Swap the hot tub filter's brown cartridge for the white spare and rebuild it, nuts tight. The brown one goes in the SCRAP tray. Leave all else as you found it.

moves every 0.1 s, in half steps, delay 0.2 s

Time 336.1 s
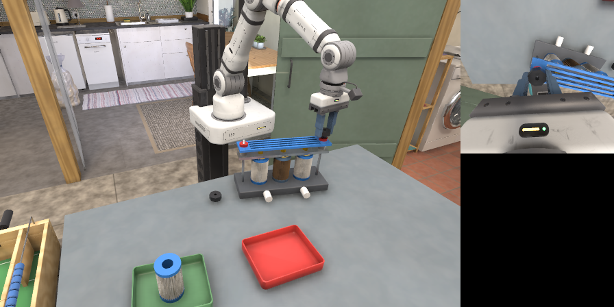C531 R575605448500600500424500435034e528512521

R504498498500388500500
R504498498500388502500
R504498498500388500500
R504498500500388500500
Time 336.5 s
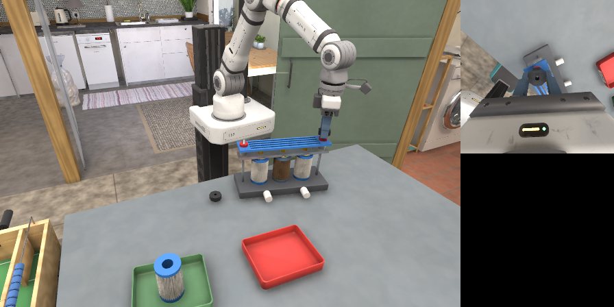C531 R575605448500600500498500400034e528512521

R504498500500388500500
R504498500500386500500
R502498500500386500500
R502498502502388500500
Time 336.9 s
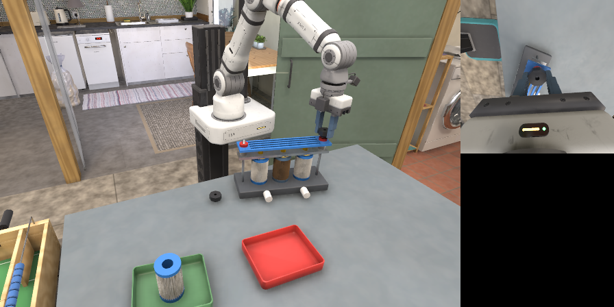C531 R575605447500600500574500433034e529512521

R502496502502388500500
R502494502500388500500
R502492502500396500500
R500496502500434500500
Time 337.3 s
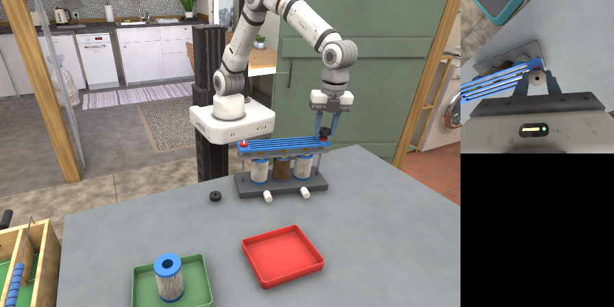C531 R575604447500600500599500511034e529512521

R500498500
hold
hold
R500482502
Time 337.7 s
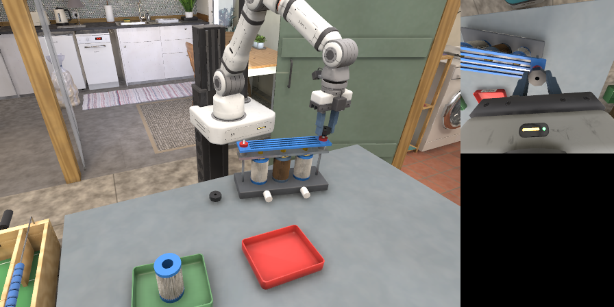C531 R576604447500600500592500539034e528512522

R502464502500504500500
R513448507500516500500
R529446515500532500500
R554464525500552500500
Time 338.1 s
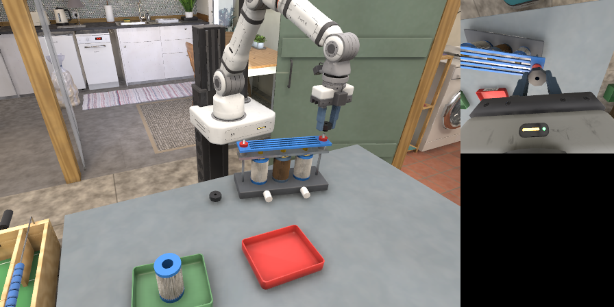C531 R577597448500600500594500534034e528511523

R573488534500570500500
R581518537500586500500
R574542532500598500500
R554562525500604498500
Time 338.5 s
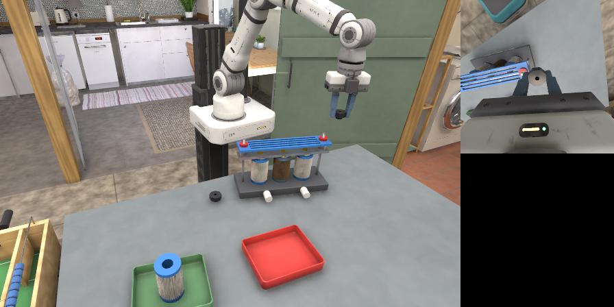C531 R591594455499600500599501484034e534512525

R537578517500606498500
R519586510500604500500
R508588503498604500500
R502594500498604500500
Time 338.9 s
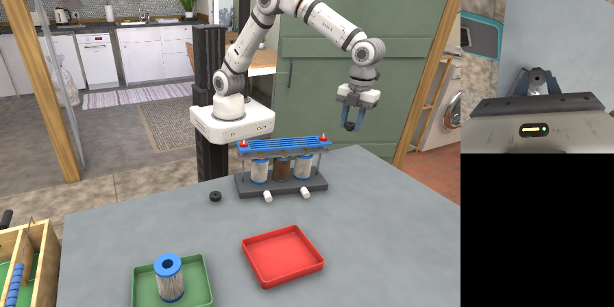C531 R600610459500600501559501419034e541517522

R500596500498600500500
R500598500500588500500
R500596500500572498500
R500586500498550498500
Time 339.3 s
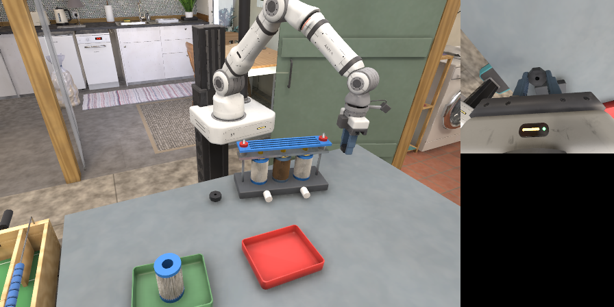C531 R600631459499600500490500401034e546523517

R500570502500528500500
R500546502500512500500
R500528500
R498514500
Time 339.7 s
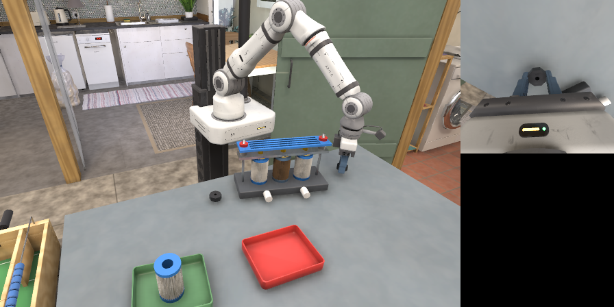C531 R600647459500600500465500406034e550529512

R498506500
hold
hold
R500502500500500500518
hold
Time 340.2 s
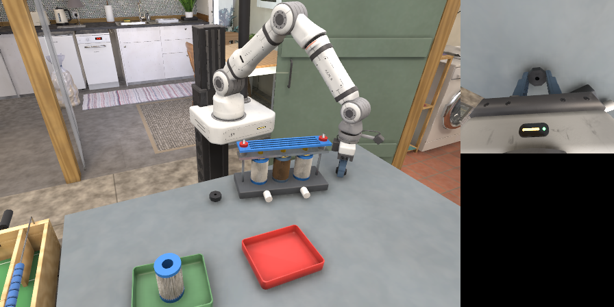C531 R600648459500600500465500406034e551530511

hold
hold
hold
hold
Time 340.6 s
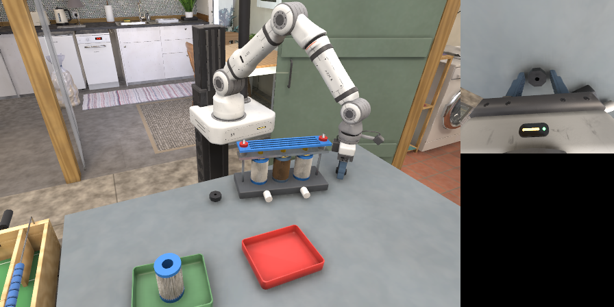C531 R600649459500600500464500407052e551530511

R500488500
R500470502
R500442502500506500500
R500418500500518500500
R498400500500534500500
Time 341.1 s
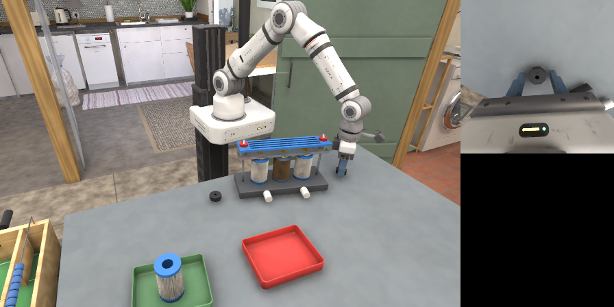C531 R600644459500600500464500407052e549527513

R496394498500548500500
R488392495500558500489
R477394490500566500500
R459402482500568500500
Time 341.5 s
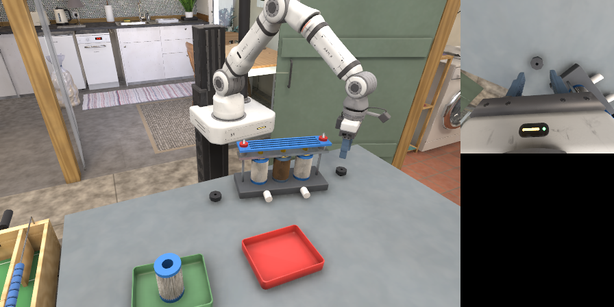C531 R599623459500600500439500421052e542519520

R444412475500566500500
R430428468502560502500
R423444465502552502500
R430464468500538500500
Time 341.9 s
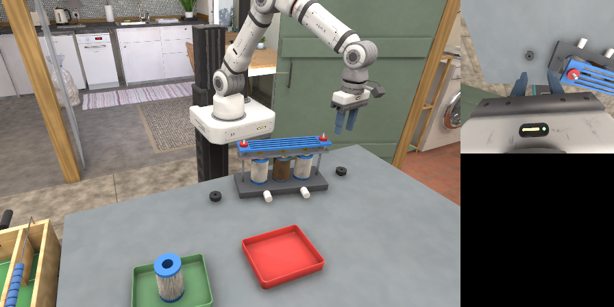C531 R590602454501600500408500460041e533513523

R448484475500522500500
R469502485500510500500
R489514493
R498514500
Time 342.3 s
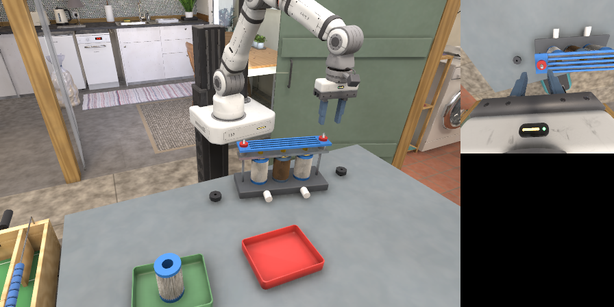C531 R576596448501600500401501483041e527511523

R500508502
R500504500
R500502500
hold
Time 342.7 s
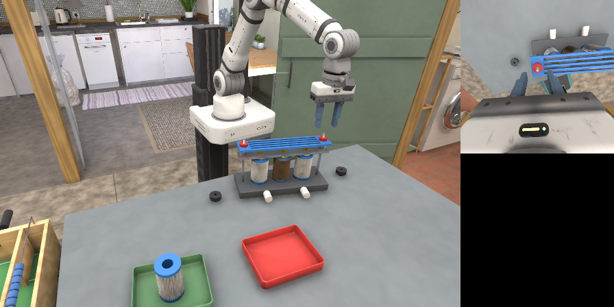C531 R575598448501600500401501484041e527511523

hold
R500500500
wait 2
R500518500
R500536500
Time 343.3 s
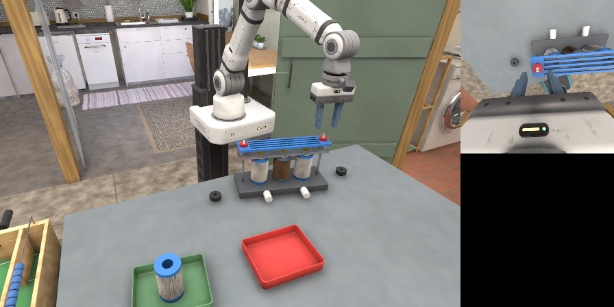C531 R576598447500600500401500484041e528511523

R500542500
R500536500
R498526502
R500514500
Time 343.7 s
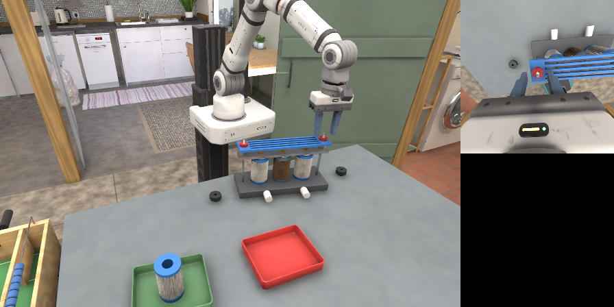C531 R576607447500600500401500484041e529513521

R500506500
hold
hold
R500498500500500500460
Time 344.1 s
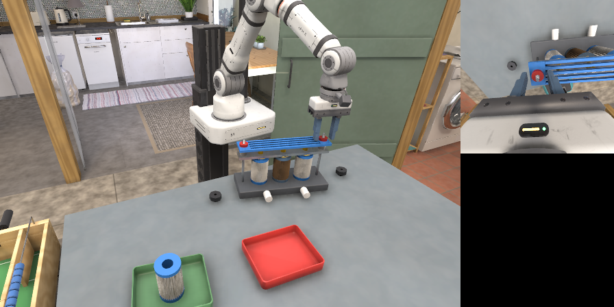C531 R575609447500600500401500484041e529513520

hold
hold
hold
hold
hold
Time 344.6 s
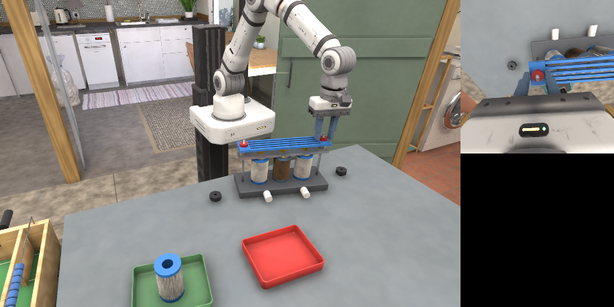C531 R575609447500600500401500484026e529513520

R500496500
R500482502
R500464500
R504452500
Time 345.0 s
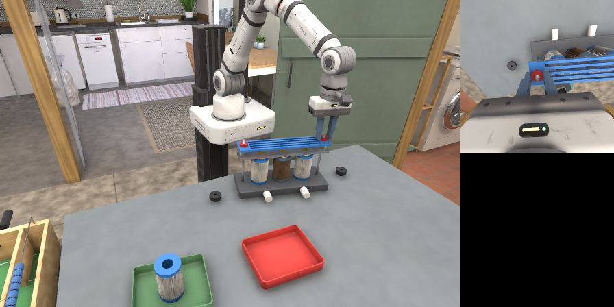C531 R575607447500600500401500484025e529513521

R512454499
R535476495
R557504491
R573534486
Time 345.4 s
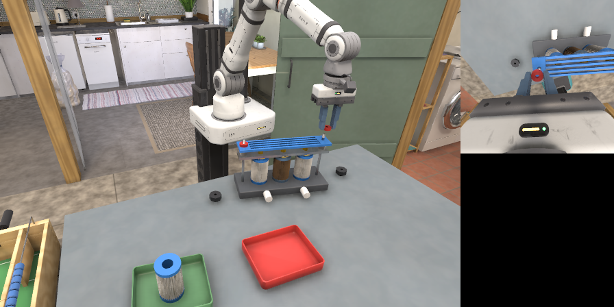C531 R579598447501600500401501484025e529513521

R577554487
R567572490
R555584493
R537594493
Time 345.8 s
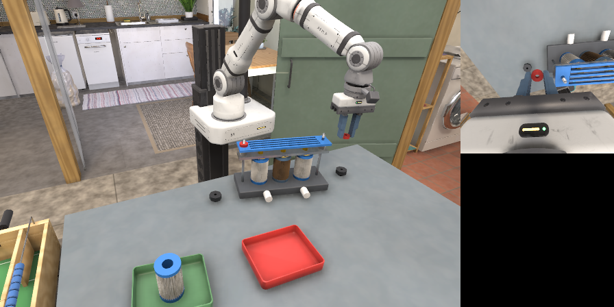C531 R595609445500600501401500484025e540521514

R522600496
R508602499
R502600500
R500588500
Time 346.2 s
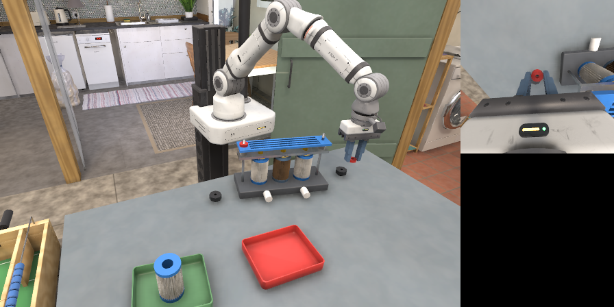C531 R600631444500600501401500484025e547530508

R500574500
R498550500
R498530500
R500514500
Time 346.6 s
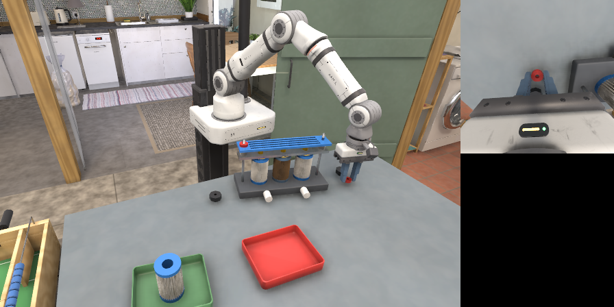C531 R600647444500600500401500484025e551537504

R500506502
hold
hold
R500502500500500500516
hold
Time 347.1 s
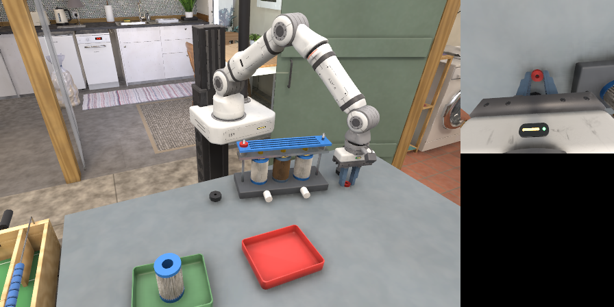C531 R600649444500600500401500484025e551537503

hold
hold
hold
hold
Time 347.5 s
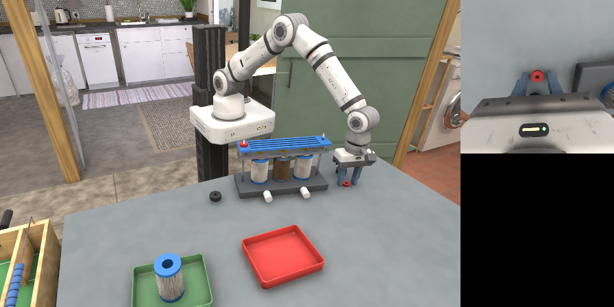C531 R600649444500600500401500484041e551538503

R500490502
R500470502
R500442500
R498414500
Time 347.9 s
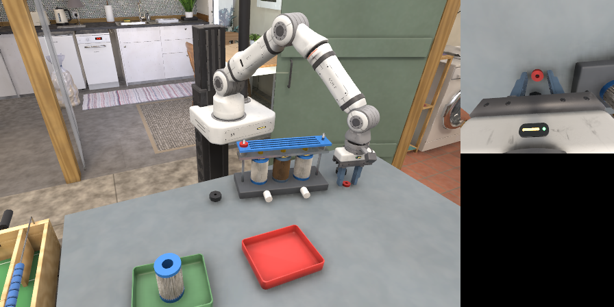C531 R600647444500600500401500484041e550536504

R498396500
R500388500
R498390500
R492390499
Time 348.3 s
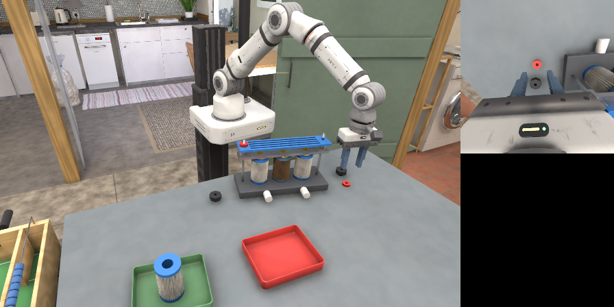C531 R600626444501600500401501484041e546528509

R476394500
R452404498
R428422496
R410442494
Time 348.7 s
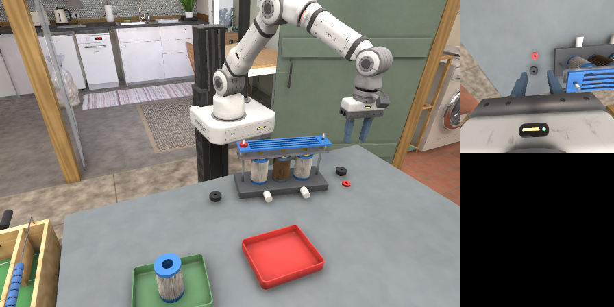C531 R595603443501600500401501484041e539520515

R398462493
R392478493500500502500
R390488493
R390492493
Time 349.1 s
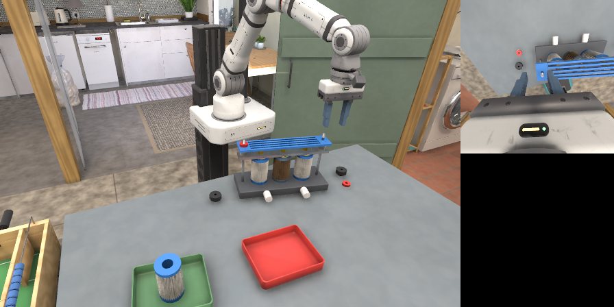C531 R573594442501600500401501484041e527512520

R388496492
R388496492
R388496494
R388498494
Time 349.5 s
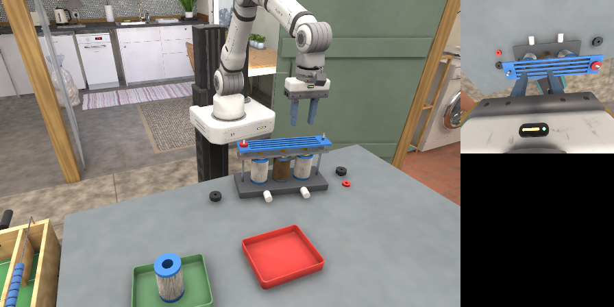C531 R549593440501600500401501484041e517508524

R388500492
R390502493
R404510494
R426518496
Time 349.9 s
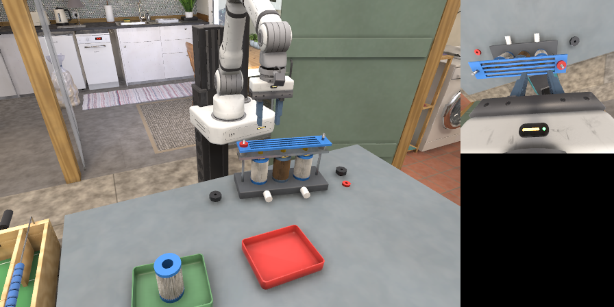C531 R525593438501600500401501484041e508506526

R454524496
R482522498
R496516500
R502510500
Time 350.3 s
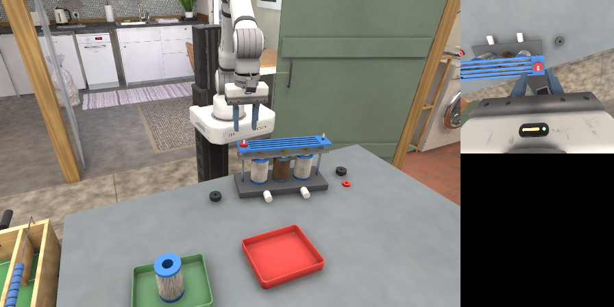C531 R514597437500600500401500484041e505506525

hold
R500502500
hold
hold
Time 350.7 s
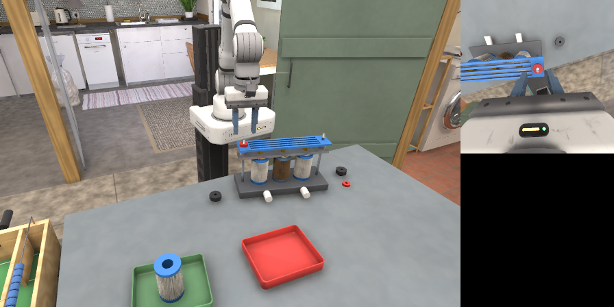C531 R514598437500600500401500484041e505507524

hold
R500518502
R500536502
R498542500
R498536500
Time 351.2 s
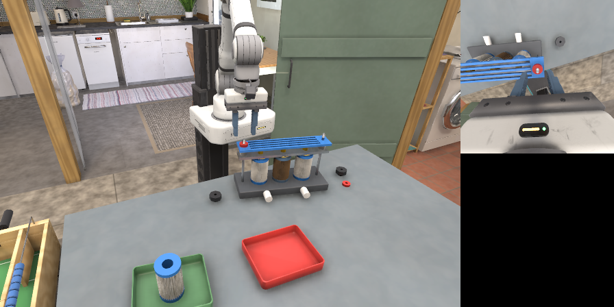C531 R514602438500600500401500484041e505507523

R500524500
R500514500
hold
hold
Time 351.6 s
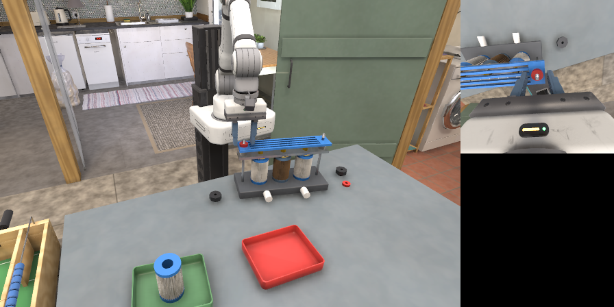C531 R513608437500600500401500484041e505508521

R500500502500500500460
hold
hold
hold
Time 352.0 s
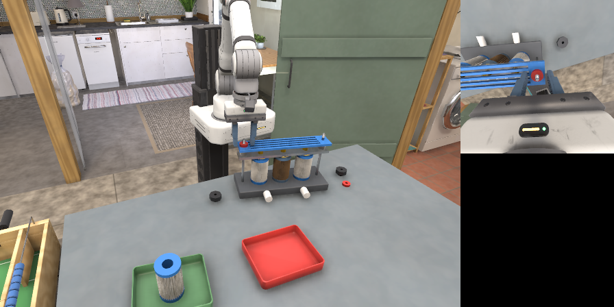C531 R513609438500600500401500484031e505508521

hold
hold
R500496500
R500480500
R500464500
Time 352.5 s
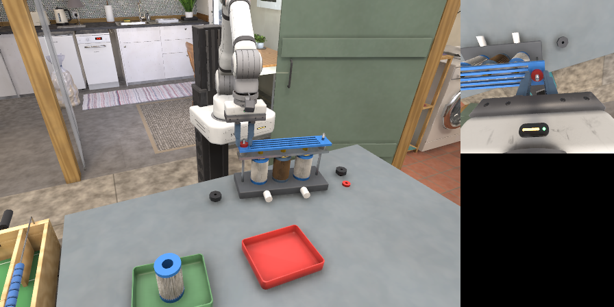C531 R513609438500600500401500484025e505508521

R496454500
R486454499
R464474499
R440502497
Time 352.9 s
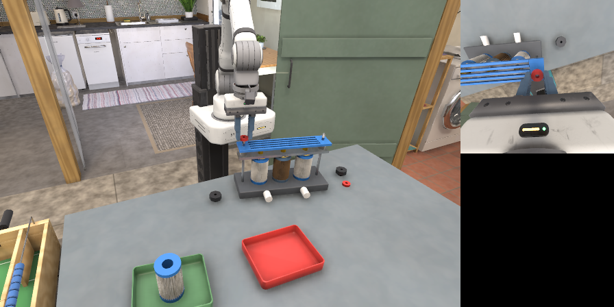C531 R513601437500600500401500484024e504507524

R424532494
R418552493
R428570494
R442584497
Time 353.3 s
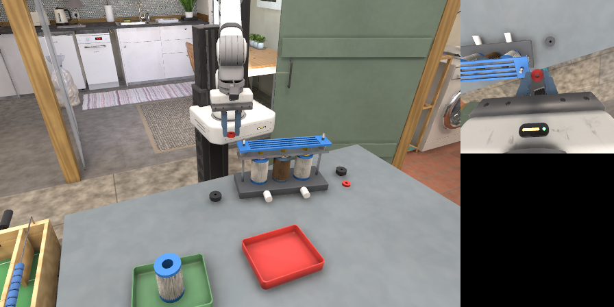C531 R499603436500600500401500484025e499508522

R462594497
R476600498500500500500
R490602499
R496602500
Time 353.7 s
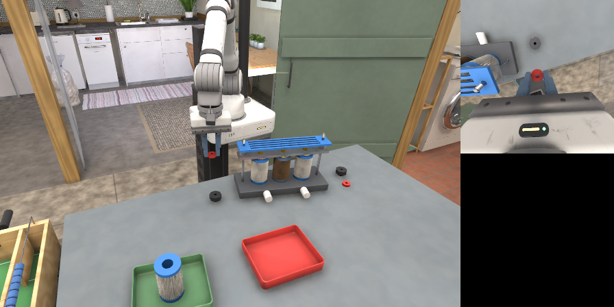C531 R488622435500600500401500484025e495513512

R500590500
R500574500
R500550500
R500530502
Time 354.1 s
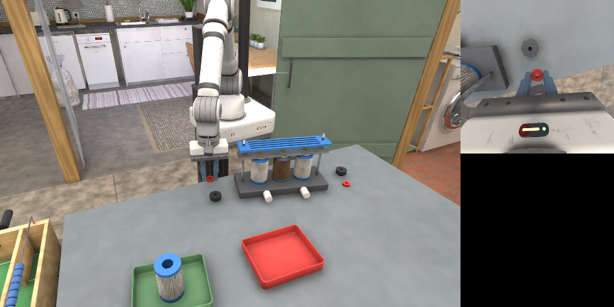C531 R487643435500600500401500484025e494521502

R500516502
R500508500
hold
hold
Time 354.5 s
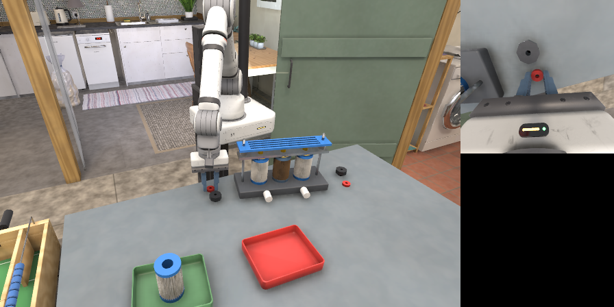C531 R487649436500600500401500484025e494523500

R500502500500500500516
hold
hold
hold
hold
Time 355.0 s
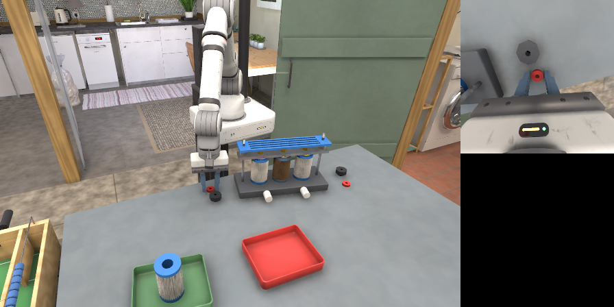C531 R487650435500600500401500484039e494523499

hold
R500488500
R500468500500498500500
R500442500500490500500
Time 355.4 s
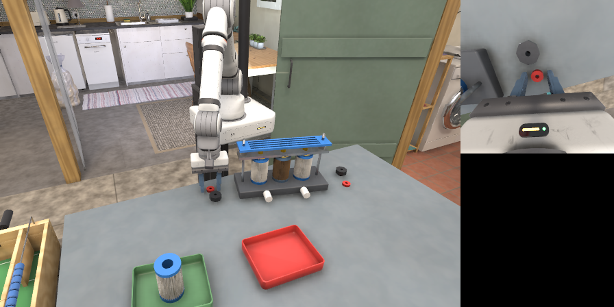C531 R487649435500600500401500484041e494522500

R500418500500476500500
R500400500500464500531
R502392502502454500500
R510392503502444500500
